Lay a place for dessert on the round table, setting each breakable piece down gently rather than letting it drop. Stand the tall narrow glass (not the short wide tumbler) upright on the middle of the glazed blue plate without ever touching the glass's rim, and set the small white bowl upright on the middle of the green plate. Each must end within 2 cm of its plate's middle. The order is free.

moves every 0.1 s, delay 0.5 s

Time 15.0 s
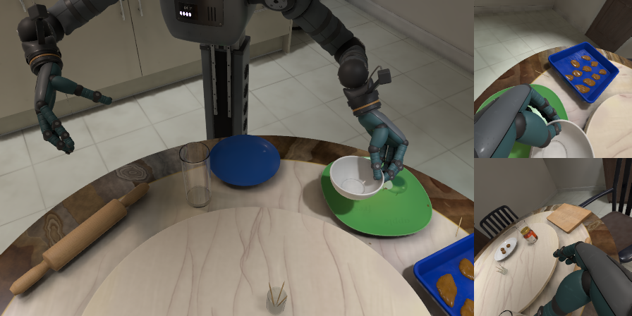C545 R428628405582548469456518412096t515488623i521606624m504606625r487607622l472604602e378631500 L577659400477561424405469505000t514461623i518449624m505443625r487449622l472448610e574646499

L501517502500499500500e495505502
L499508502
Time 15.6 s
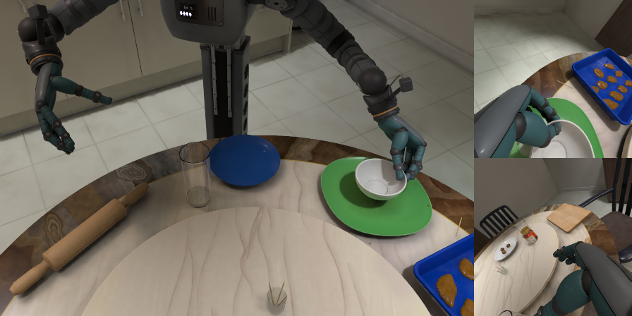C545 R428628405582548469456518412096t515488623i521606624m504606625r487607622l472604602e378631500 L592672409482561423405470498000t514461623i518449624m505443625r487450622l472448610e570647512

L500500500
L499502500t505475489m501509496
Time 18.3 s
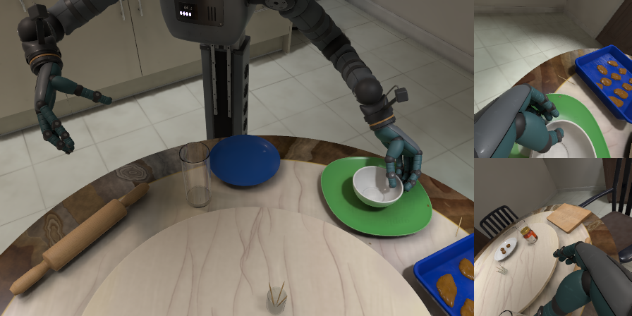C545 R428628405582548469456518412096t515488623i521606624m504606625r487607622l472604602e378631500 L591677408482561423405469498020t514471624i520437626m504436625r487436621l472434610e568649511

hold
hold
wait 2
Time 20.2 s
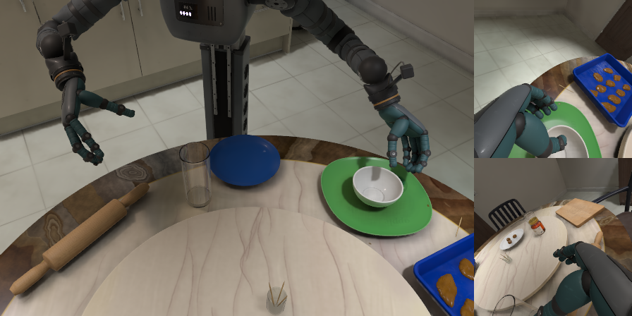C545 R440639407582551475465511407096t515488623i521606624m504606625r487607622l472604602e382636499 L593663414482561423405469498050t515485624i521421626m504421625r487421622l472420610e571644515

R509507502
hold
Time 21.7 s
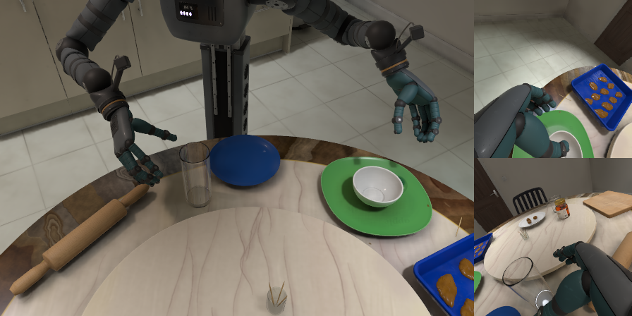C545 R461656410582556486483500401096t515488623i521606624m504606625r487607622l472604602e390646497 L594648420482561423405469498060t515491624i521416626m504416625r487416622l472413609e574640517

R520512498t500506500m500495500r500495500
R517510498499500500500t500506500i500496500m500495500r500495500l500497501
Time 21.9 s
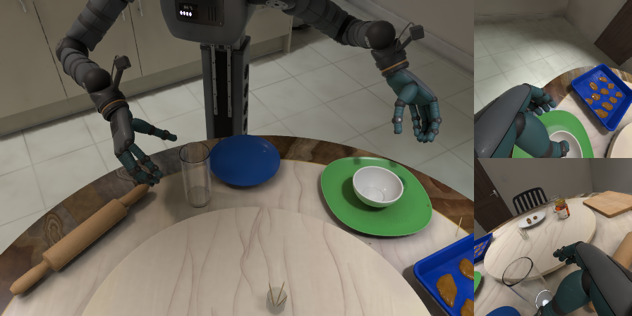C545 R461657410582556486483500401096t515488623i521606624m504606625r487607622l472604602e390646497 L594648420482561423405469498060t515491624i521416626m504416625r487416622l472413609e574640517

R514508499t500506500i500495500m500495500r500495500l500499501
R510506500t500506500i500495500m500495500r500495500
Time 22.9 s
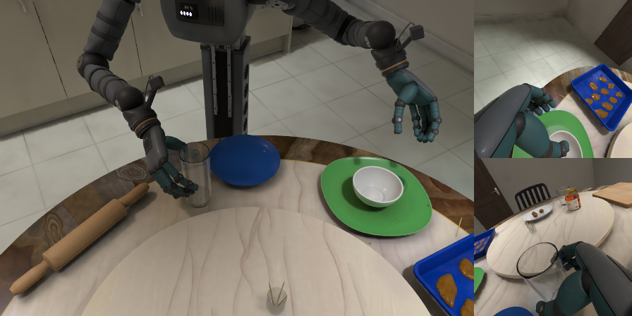C545 R477666407582556486484500401066t515507624i521587625m504589625r488589622l472596607e403653492 L594648420482561423405469498060t515491624i521416626m504416625r487416622l472413609e574640517

Rt500509500i500495500m500498500r500496500l500490501
Rt501521497i500490499m500496499
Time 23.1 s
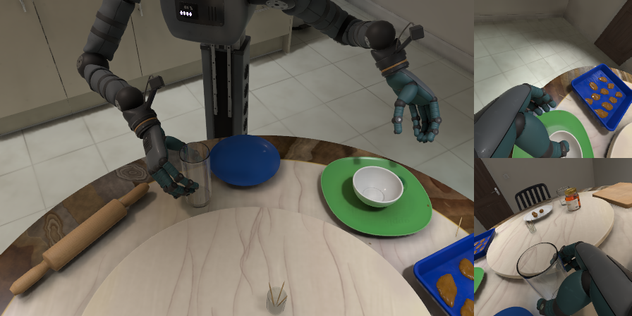C545 R477666407582556486484500401060t515510624i521585625m504586625r488586622l473592608e403653492 L594648420482561423405469498060t515491624i521416626m504416625r487416622l472413609e574640517

Rt502531494i499485498m500494498r500497500l500497500
Rr500496499
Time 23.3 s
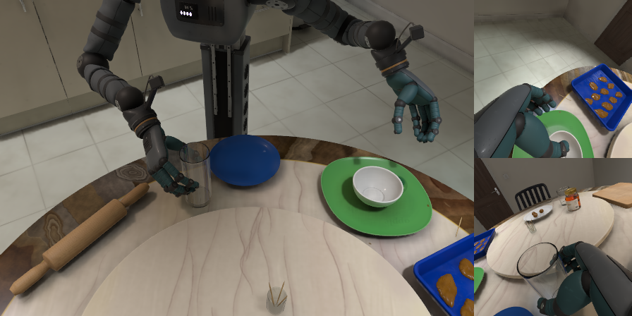C545 R477666407582556486484500401058t515511624i521583625m504584625r488583622l472591609e403653492 L594648420482561423405469498060t515491624i521416626m504416625r487416622l472413609e574640517

Rt502530494i499483498m500491499l500497500
Rt501529494m500490499
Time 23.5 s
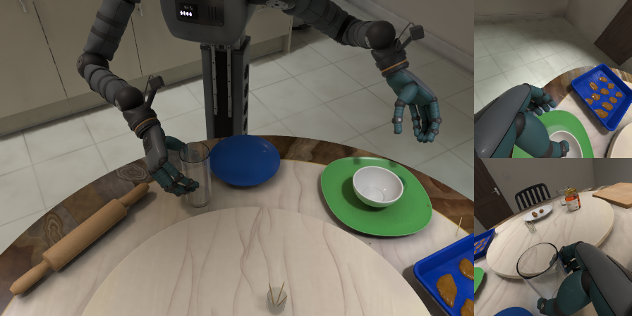C545 R477666407582556486484500401058t515510624i521583625m504583625r488581622l473585609e403653492 L594648420482561423405469498060t515491624i521416626m504416625r487416622l472413609e574640517

R500499501
R500493501
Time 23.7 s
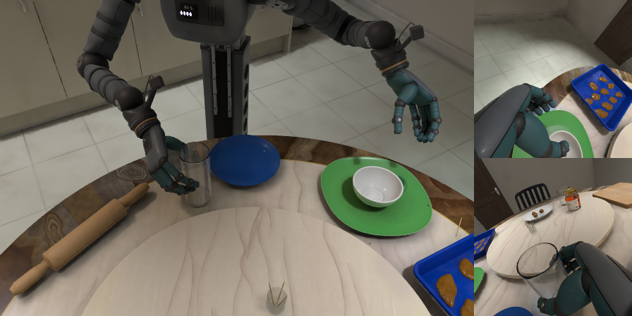C545 R477666407582556486484500401055t515512624i521582625m504583625r488581622l472581610e403653492 L594648420482561423405469498060t515491624i521416626m504416625r487416622l472413609e574640517

R501486502500499500500
R504478506500497500500
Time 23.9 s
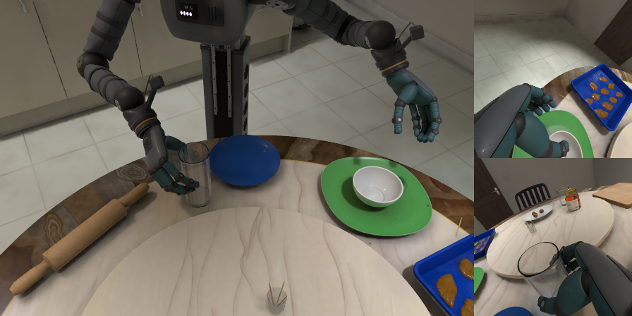C545 R477666407582556486484499401054t516513624i521582625m504583625r487581621l472580609e403653492 L594648420482561423405469498060t515491624i521416626m504416625r487416622l472413609e574640517

R509476512500495500500
R517479520500492499500
R524486528500490499500
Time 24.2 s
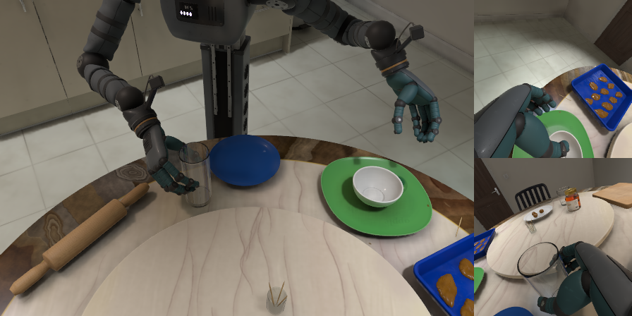C545 R477666407582556486484499401054t516513624i521582625m504583625r487580621l472578609e403653492 L594648420482561423405469498060t515491624i521416626m504416625r487416622l472413609e574640517

R528493532500488500500
R530497533500487500500e508504498
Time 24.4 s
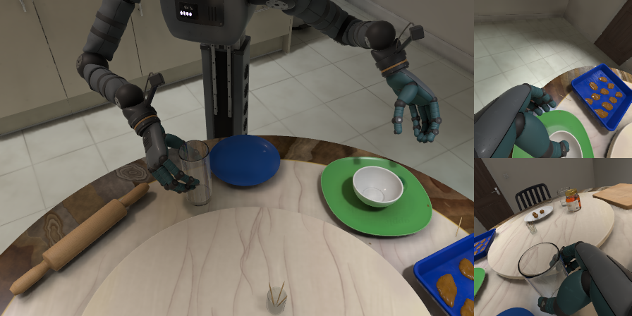C545 R478663408582556487485500401054t515513624i521582625m503583625r487580621l472578609e402652491 L594648419482561423405469498060t515491624i521416626m504416625r487416622l472413609e574640517

R529500531500488500500
R526504529500489500500
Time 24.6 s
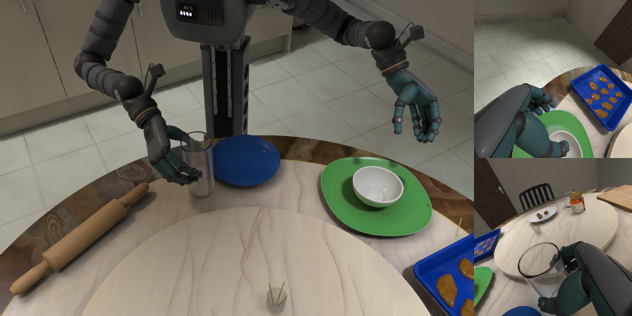C545 R479659410582556490488500401054t515513624i521582625m503583625r487580621l472578609e402651490 L594648420482561423405469498060t515491624i521416626m504416625r487416622l472413609e574640517

R521508525500491499500
R516511519500494499500
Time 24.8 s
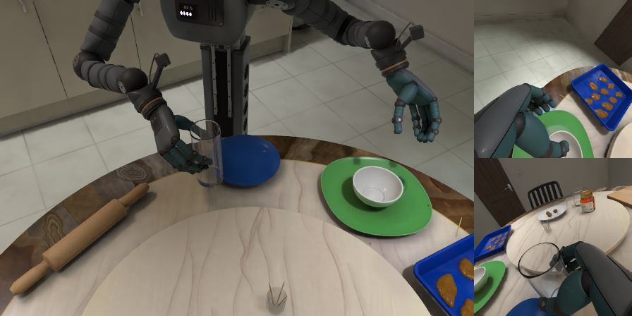C545 R485656416583556496495500400054t515513624i521582625m503583625r487580621l472578609e402651489 L594648420482561423405469498060t515491624i521416626m504416625r487416622l472413609e574640518

R509513512
R504512506
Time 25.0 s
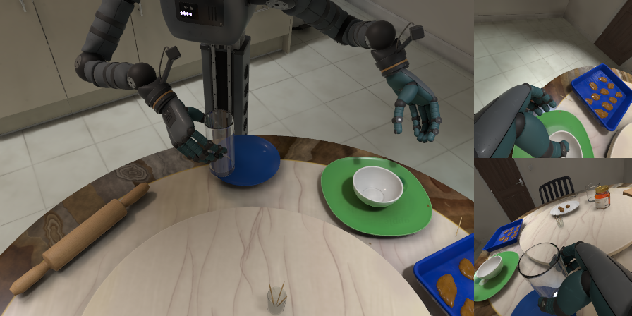C545 R494655425583556506507500400054t515513624i521582625m503583625r487580621l472578609e405653489 L594648420482561423405469498060t515491624i521416626m504416625r487416622l472413609e574640518

R501507503
hold
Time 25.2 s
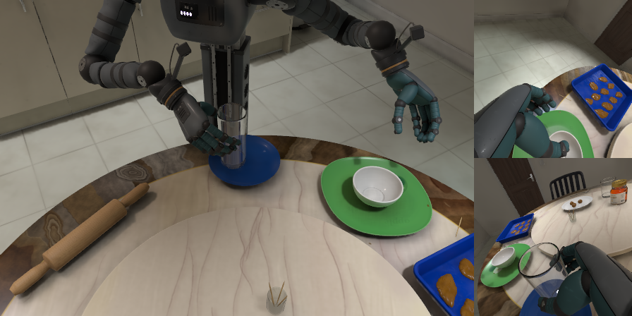C545 R498656429582556511514500401054t515513624i521582625m503583625r487580621l472578609e406653489 L594648420482561423405469498060t515491624i521416626m504416625r487416622l472413609e574640518

hold
R499499501
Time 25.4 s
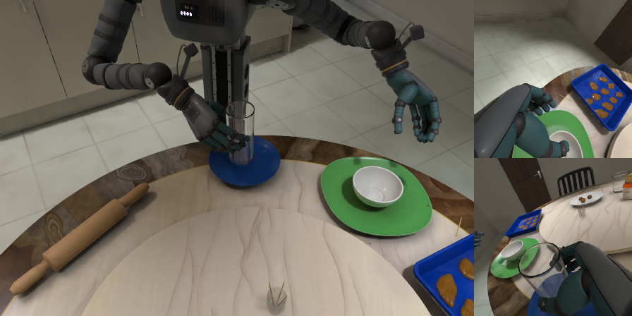C545 R502659434582556516518500402054t515513624i521582625m503583625r487580621l472578609e407654490 L594648420482561423405469498060t515491624i521416626m504416625r487416622l472413609e574640517

R499501501
R499503501
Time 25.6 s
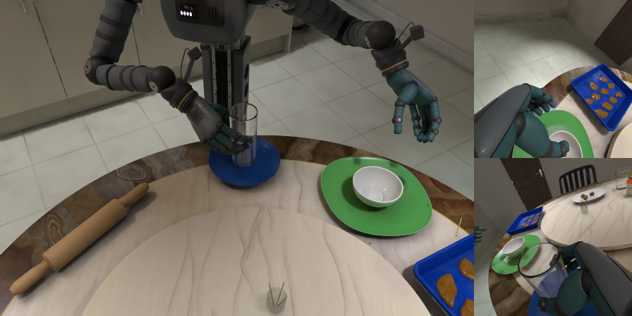C545 R503662435582556516519500402054t515513624i521582625m503583625r487580621l472578609e408655491 L594648420482561423405469498060t515491624i521416626m504416625r487416622l472413609e574640517

R499503501t500530494r501496500
R499503501
R499503501499500501500
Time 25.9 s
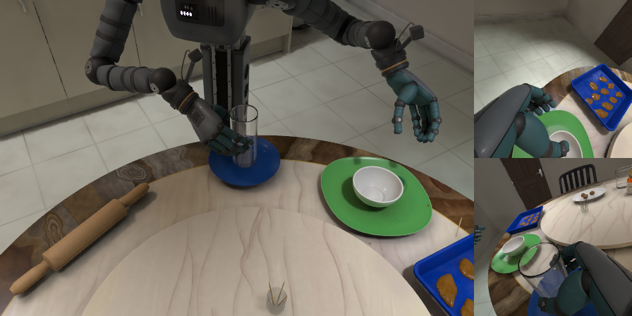C545 R503662435582556516519500402054t515513624i521582625m503583625r487580621l472578609e408656491 L594648420482561423405469498060t515491624i521416626m504416625r487416622l472413609e574640517

R499502501
hold
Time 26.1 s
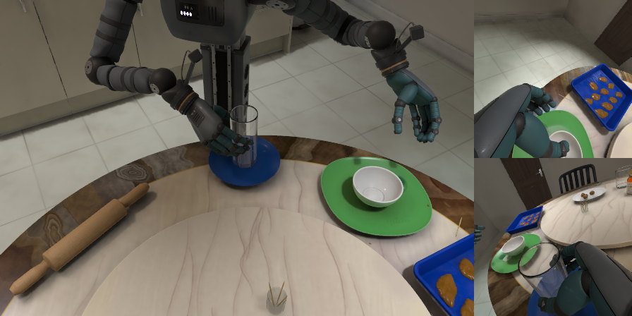C545 R503663435582556516519500402054t515513624i521582625m503583625r487580621l472578609e408656492 L594648420482561423405469498060t515491624i521416626m504416625r487416622l472413609e574640517

hold
R499501501t501515498i500492499m500495499r500498500
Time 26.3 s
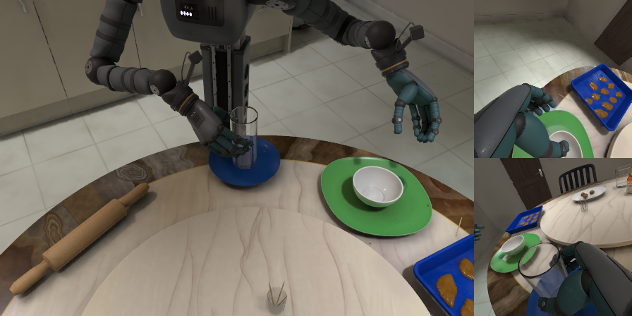C545 R503664435582555516519500402054t514513624i521582625m503583625r487581621l472578609e408656492 L594648420482561423405469498060t515491624i521416626m504416625r487416622l472413609e574640517

Rt499500500i500499500m500499500r499500500
Rt499499500i500501500m500501500r500501500l500501500
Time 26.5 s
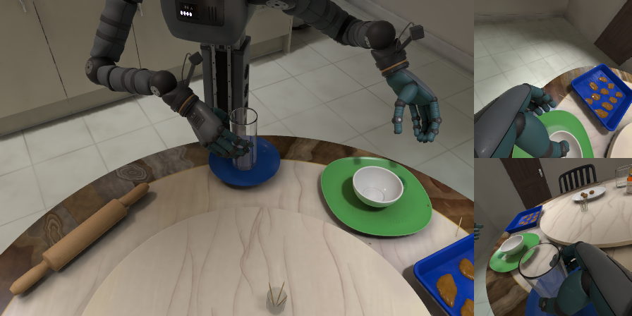C545 R503664435581556515519500402054t514513624i521581625m504583625r487581622l472578609e408656492 L594648420482561423405469498060t515491624i521416626m504416625r487416622l472413609e574640517

Rt499499500i500501500m500502500r500502500l500502500
Rt499499500i500502500m500503500r500503500l500503500
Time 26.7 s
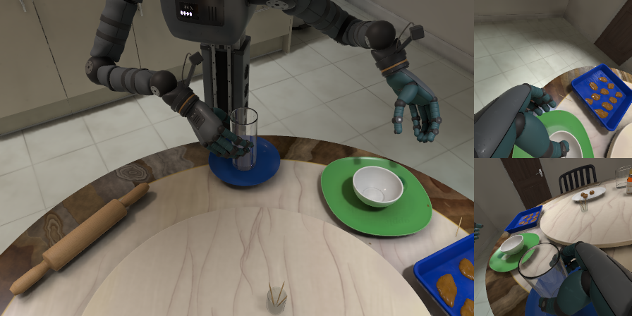C545 R503665435581556515519500402054t514513624i521582625m504583625r488581622l472578609e408656492 L594648420482561423405469498060t515491624i521416626m504416625r487416622l472413609e574640517

Rt499498500i500503500m500503500r500503500l500504500
Rt500490500i500509500m500508500r500508500l500512499
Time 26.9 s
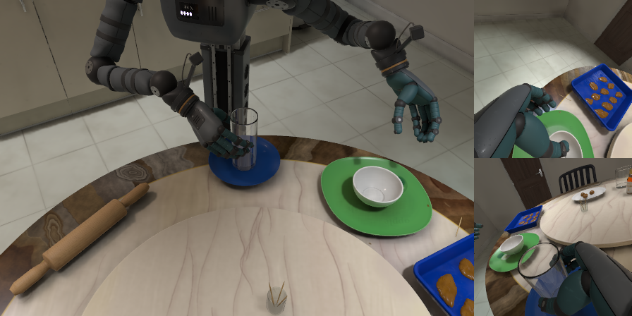C545 R503665435581556515519500402055t514513624i521582625m504583625r487581622l472578609e408656492 L594648420482561423405469498060t515491624i521416626m504416625r487416622l472413609e574640517

Rt501487500i500513500m500512500r500513500l500515497
Rt501484500i500513501m500516500r500513500l500516495
